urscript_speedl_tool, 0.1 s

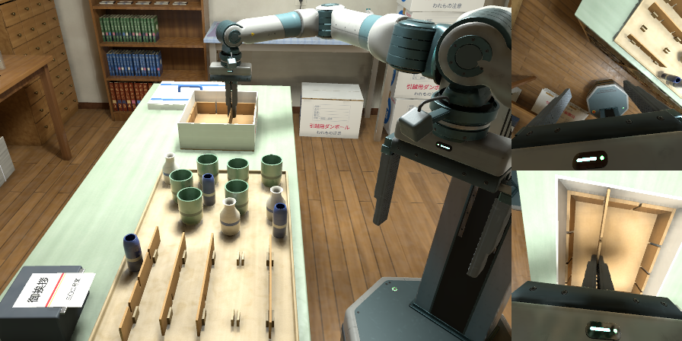R -77 565 1270, 0 100 0, -100 0 5, 3. L 233 376 429, 0 100 0, -68 0 73, 128. Base. Camera 632, 0 53 85, 100 0 0

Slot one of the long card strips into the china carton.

speedl(in_tool([0.001, -0.002, 0.063, 0.00, 0.00, 0.00]), a=5) # right
rq_move(255) # right
speedl(in_tool([0.000, 0.000, 0.000, 0.00, 0.00, 0.00]), a=5) # left
rq_move(0) # left
set_base([0.000, 0.000, 0.00])
